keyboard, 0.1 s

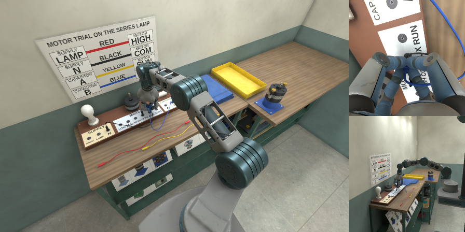R -144 677 676, -7 99 12, -47 7 -88, 5, tips 0 -12 157, 11 0 157, 0 13 157, -14 0 157. Base. Camera 748, 0 74 67, 100 0 0

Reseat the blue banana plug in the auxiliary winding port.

> d1 r3 w2 x5
